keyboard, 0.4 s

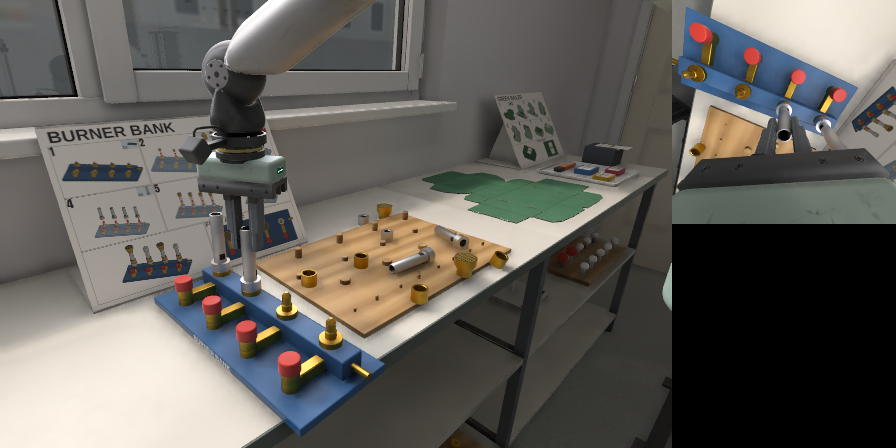R -126 231 531, 0 100 0, -96 0 29, 19. Base. Camera 358, 0 36 93, 100 -1 0

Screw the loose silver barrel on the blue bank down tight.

> e49 x19
